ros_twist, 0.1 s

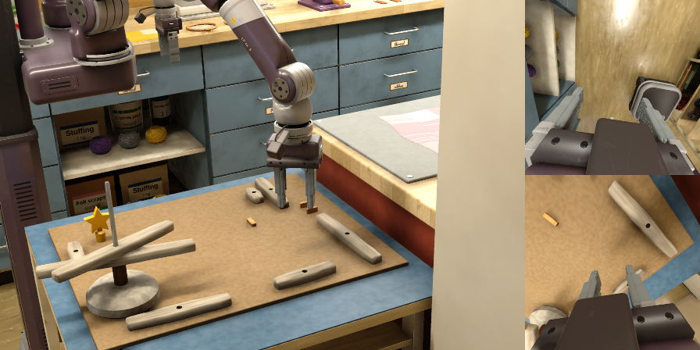R 295 -632 120, -1 -1 -100, 81 -58 0, 44. L 398 502 130, 0 0 -100, 0 -100 0, 94. Base. Camera -249 -1812 737, 35 85 -40, 92 -40 -5

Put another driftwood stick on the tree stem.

right_twist: {linear: {x: 0.167, y: 0.045, z: -0.064}, angular: {x: 0.01, y: -0.01, z: 1.06}}
right_gripper: {position: 0.044}
left_twist: {linear: {x: 0.000, y: 0.000, z: 0.000}, angular: {x: 0.00, y: 0.00, z: 0.00}}
left_gripper: {position: 0.094}
cmd_vel: {linear: {x: 0.000, y: 0.000}, angular: {z: 0.00}}
